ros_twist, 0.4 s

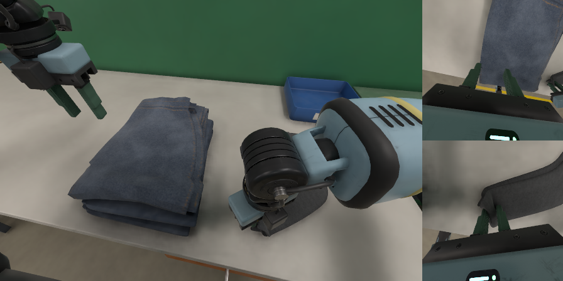R 382 -61 838, 6 -11 -99, 56 -82 13, 18. L 462 314 1019, 8 -2 -100, 3 -100 2, 50. Base. Head 10 45. Camera 221 14 1223, 70 12 -71, 17 -98 0

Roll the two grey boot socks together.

right_twist: {linear: {x: 0.000, y: 0.000, z: 0.000}, angular: {x: 0.00, y: 0.00, z: 0.00}}
right_gripper: {position: 0.012}
left_twist: {linear: {x: 0.000, y: 0.000, z: 0.000}, angular: {x: 0.00, y: 0.00, z: 0.00}}
left_gripper: {position: 0.050}
cmd_vel: {linear: {x: 0.000, y: 0.000}, angular: {z: 0.000}}
head: {pan: 0.00, tilt: 0.00}
